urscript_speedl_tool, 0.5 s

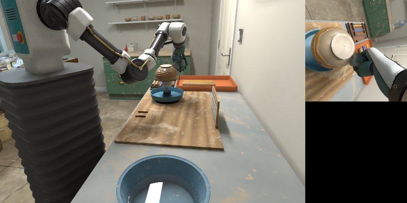R 152 227 1065, 37 92 -9, -26 20 94, 0, tips 16 47 120, 22 59 125, 4 56 124, -12 52 121, -27 55 109. Base. Camera 412, -2 36 93, 100 5 0

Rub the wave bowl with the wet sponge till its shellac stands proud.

speedl(in_tool([0.007, 0.097, -0.025, -0.17, -0.11, -0.46]), a=5)
rq_move(255)
set_thumb([0.000, 0.000, 0.000])
set_index([0.000, 0.000, 0.000])
set_middle([0.000, 0.000, 0.000])
set_ring([0.000, 0.000, 0.000])
set_little([0.000, 0.000, 0.000])
set_base([0.000, 0.000, 0.000])
